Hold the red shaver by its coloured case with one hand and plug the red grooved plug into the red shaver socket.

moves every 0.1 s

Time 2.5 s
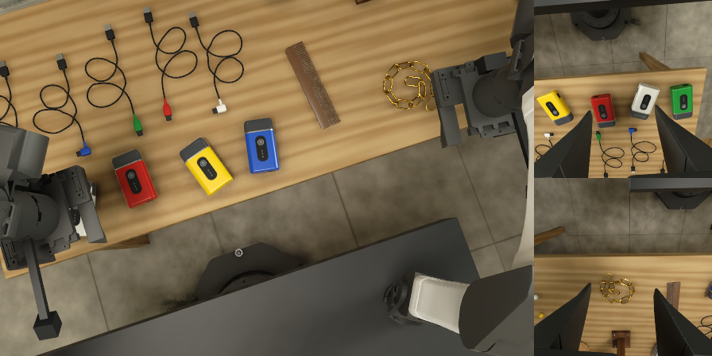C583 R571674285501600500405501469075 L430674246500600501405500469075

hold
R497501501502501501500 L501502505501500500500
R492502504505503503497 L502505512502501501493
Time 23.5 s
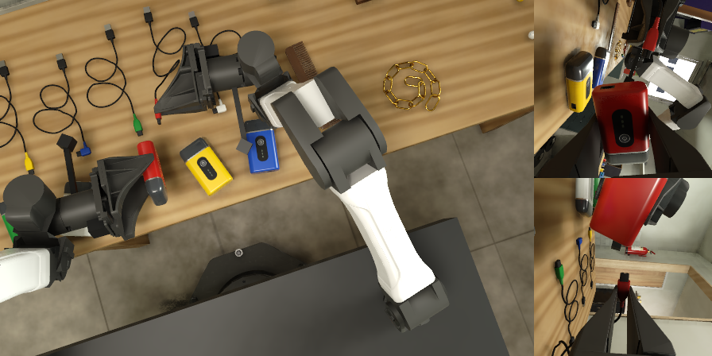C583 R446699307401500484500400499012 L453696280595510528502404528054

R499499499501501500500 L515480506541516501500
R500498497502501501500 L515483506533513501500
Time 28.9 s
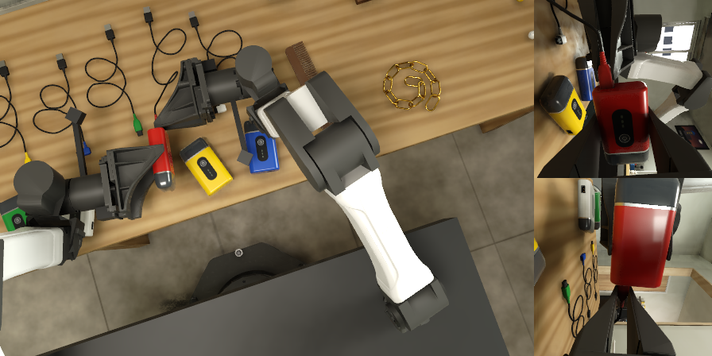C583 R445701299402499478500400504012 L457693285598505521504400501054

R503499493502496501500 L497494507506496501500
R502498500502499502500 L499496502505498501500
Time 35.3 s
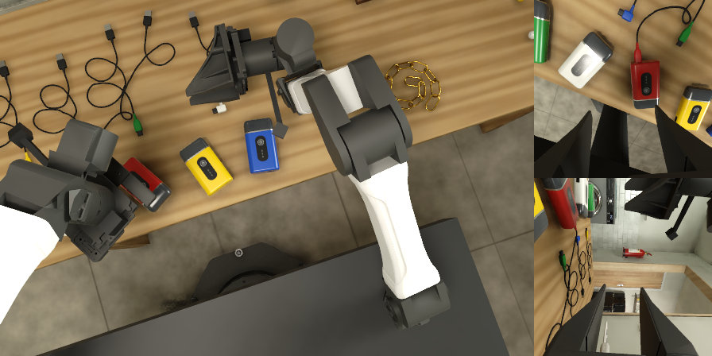C583 R460694312402497481503400503040 L431690268501600498568500573075

hold
hold
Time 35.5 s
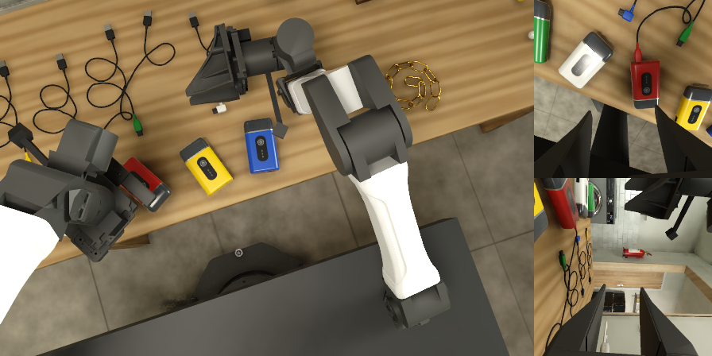C583 R460694312402497481503400503040 L431690268501600498568501573075

hold
hold
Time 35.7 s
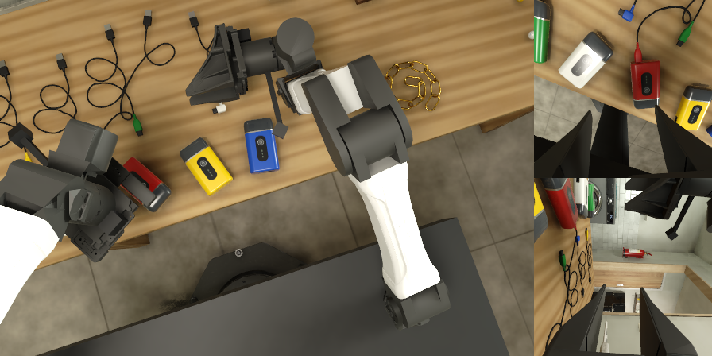C583 R460694312402497481503400503040 L431690268501600498568501573075

hold
hold
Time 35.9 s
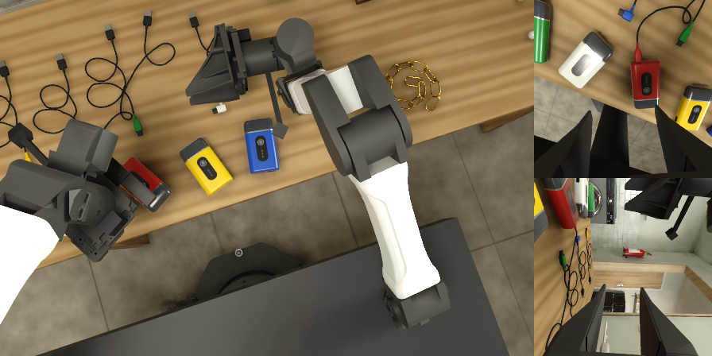C583 R460694312402497481503400503040 L431690268501600498568501573075

done
